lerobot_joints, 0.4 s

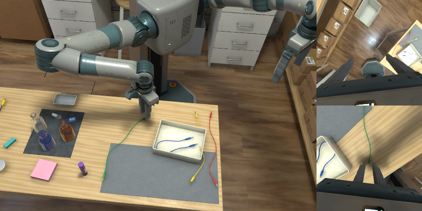R joints -10 108 14 140 104 -79 144, 358 -406 37, 0 0 -100, -100 4 0, 26. L joints 119 -8 -87 25 -76 115 -143, 698 -10 322, 0 0 -100, 0 -100 0, 128. Torso joints 561. Camera 938 -839 1041, -46 40 -80, 64 77 2
{"right_j1.pos": -9.8, "right_j2.pos": 107.6, "right_j3.pos": 13.6, "right_j4.pos": 139.5, "right_j5.pos": 103.8, "right_j6.pos": -78.9, "right_j7.pos": 144.2, "right_grip.pos": 20, "left_j1.pos": 119.3, "left_j2.pos": -7.8, "left_j3.pos": -86.8, "left_j4.pos": 25.5, "left_j5.pos": -75.7, "left_j6.pos": 115.4, "left_j7.pos": -142.7, "left_grip.pos": 100, "t1.pos": 561.4}

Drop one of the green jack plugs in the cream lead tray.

{"right_j1.pos": -12.4, "right_j2.pos": 106.9, "right_j3.pos": 12.1, "right_j4.pos": 140.4, "right_j5.pos": 100.0, "right_j6.pos": -76.6, "right_j7.pos": 147.0, "right_grip.pos": 20, "left_j1.pos": 119.3, "left_j2.pos": -7.7, "left_j3.pos": -86.8, "left_j4.pos": 25.6, "left_j5.pos": -75.7, "left_j6.pos": 115.4, "left_j7.pos": -142.6, "left_grip.pos": 100, "t1.pos": 561.5}
